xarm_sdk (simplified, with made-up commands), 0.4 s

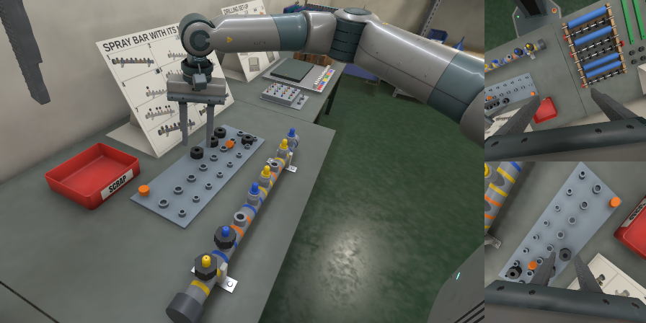R 681 -175 58, 0 0 -100, 75 66 0, 48. L 593 221 319, 0 0 -100, 0 100 0, 128. Base. Camera 243 244 470, 45 -65 -61, -77 -63 10
right.set_servo_cartesian([680.7, -174.7, 57.9, 179.9, -0.2, 131.2])
right.set_gripper_position(319)
left.set_servo_cartesian([593.5, 221.4, 319.4, 180.0, -0.1, -180.0])
left.set_gripper_position(850)
base.move(0.0, 0.0, 0.0)

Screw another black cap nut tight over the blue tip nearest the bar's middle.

right.set_servo_cartesian([681.1, -174.1, 39.5, 179.9, -0.2, 127.7])
left.set_servo_cartesian([593.7, 221.3, 319.4, 180.0, -0.2, -180.0])
